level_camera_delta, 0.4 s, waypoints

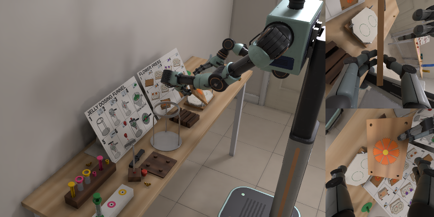R 261 1020 1831, -51 85 -17, -82 -53 -22, 126, tips 0 -84 140, 12 83 141, -12 83 141. L 179 1045 1748, 61 61 51, 69 -72 3, 6, tips 0 12 145, 12 -12 146, -12 -11 146. Base. Camera 1229, 0 56 83, 100 -1 0

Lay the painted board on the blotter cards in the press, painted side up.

R500500500500500500500t500500500i500500500m500500500 L529498511491485472494t500479489i500517492m500516493 B500500500
